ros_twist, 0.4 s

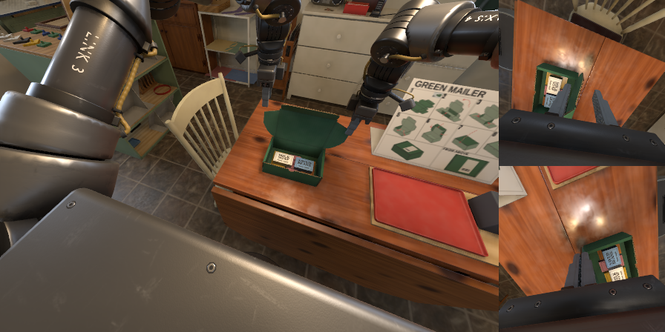R 630 -148 932, -1 -2 -100, -99 12 1, 2. L 629 148 985, 3 -1 -100, 99 10 3, 40. Base. Head 20 55. Camera 119 24 1318, 54 20 -81, 34 -94 0

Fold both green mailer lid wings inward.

right_twist: {linear: {x: 0.000, y: 0.000, z: 0.000}, angular: {x: 0.00, y: 0.00, z: 0.00}}
right_gripper: {position: 0.000}
left_twist: {linear: {x: 0.004, y: -0.005, z: -0.127}, angular: {x: 0.02, y: 0.01, z: -0.08}}
left_gripper: {position: 0.040}
cmd_vel: {linear: {x: 0.000, y: 0.000}, angular: {z: 0.000}}
head: {pan: 0.00, tilt: 0.00}
